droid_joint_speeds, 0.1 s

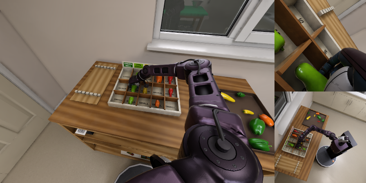R joints 78 59 -107 74 116 -28 -53, 557 -320 31, 13 -12 -99, 68 74 0, 21, tips 13 16 104, 13 61 105, 6 37 53, -9 36 47, -18 36 43. Torso joints 683. Base. Head -34 49. Camera 116 -47 582, 54 -37 -75, -56 -83 0

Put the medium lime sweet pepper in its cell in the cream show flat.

[0.00, 0.00, 0.00, 0.00, 0.00, 0.00, 0.00, 0.93, 0.004, -0.059, 0.010, -0.001, 0.048, 0.010, 0.000, 0.000, 0.000, 0.000, 0.000, 0.000, 0.000, 0.000, 0.000, 0.000, 0.000, 0.000, 0.00, 0.00, 0.00]
